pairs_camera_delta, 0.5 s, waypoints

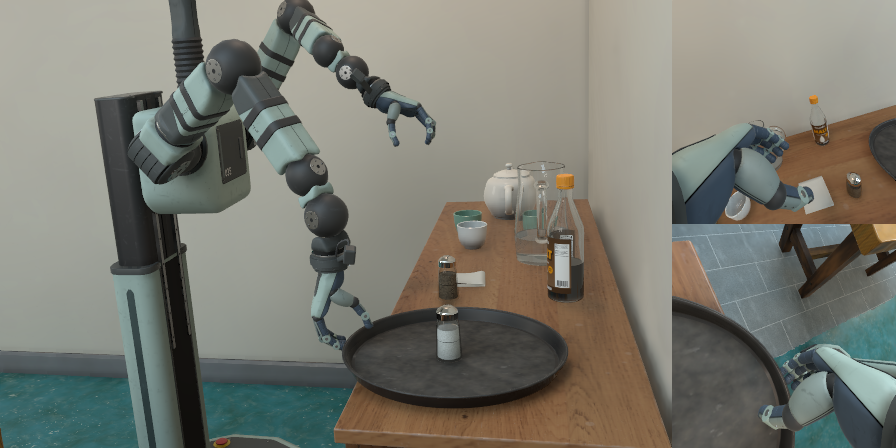R 30 179 1201, 67 72 19, -74 65 14, 42, tips 12 12 104, 18 67 105, 3 66 105, -11 66 102. L 156 -174 1501, 15 95 -29, -99 15 -2, 54, tips 12 -6 104, 18 -72 105, 3 -73 105, -11 -73 102. Camera 1295, -8 -97 -23

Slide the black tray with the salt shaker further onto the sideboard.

R: position x=+29 y=-7 z=-10 rotation rx=-0.1 ry=+0.1 rz=-0.2 grip=-2 thumb thumb_x=+0 thumb_y=+0 thumb_z=+0 index index_x=+0 index_y=-5 index_z=+0 middle middle_x=+0 middle_y=+0 middle_z=+0 ring ring_x=+0 ring_y=+0 ring_z=+0 | L: position x=+0 y=+0 z=+0 grip=+1 thumb thumb_x=+0 thumb_y=+0 thumb_z=+0 index index_x=+0 index_y=-1 index_z=+0 middle middle_x=+0 middle_y=+0 middle_z=+0 ring ring_x=+0 ring_y=+0 ring_z=+0
